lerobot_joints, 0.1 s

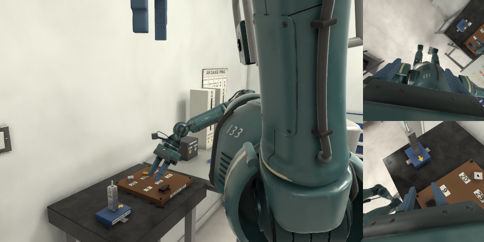R joints 48 98 -70 118 -75 36 -35, 392 -362 958, 43 41 -80, 70 -71 1, 40. L joints 170 23 -115 79 -21 115 -124, 264 116 1442, 0 0 -100, 0 -100 0, 110. Torso joints 442. Base. Camera 153 531 1389, 14 -96 -22, -99 -15 1
{"right_j1.pos": 47.6, "right_j2.pos": 97.5, "right_j3.pos": -69.6, "right_j4.pos": 118.5, "right_j5.pos": -74.8, "right_j6.pos": 35.6, "right_j7.pos": -35.4, "right_grip.pos": 37, "left_j1.pos": 169.5, "left_j2.pos": 22.5, "left_j3.pos": -115.1, "left_j4.pos": 79.2, "left_j5.pos": -21.0, "left_j6.pos": 115.3, "left_j7.pos": -123.8, "left_grip.pos": 100, "t1.pos": 442.1, "forward.pos": 0.0, "left.pos": 0.0, "turn_left.pos": 0.0}

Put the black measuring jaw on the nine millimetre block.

{"right_j1.pos": 48.4, "right_j2.pos": 98.3, "right_j3.pos": -71.7, "right_j4.pos": 112.9, "right_j5.pos": -60.9, "right_j6.pos": 41.0, "right_j7.pos": -58.2, "right_grip.pos": 37, "left_j1.pos": 169.6, "left_j2.pos": 22.5, "left_j3.pos": -115.1, "left_j4.pos": 79.3, "left_j5.pos": -21.0, "left_j6.pos": 115.3, "left_j7.pos": -123.8, "left_grip.pos": 100, "t1.pos": 442.1, "forward.pos": -0.1, "left.pos": 0.0, "turn_left.pos": 0.0}
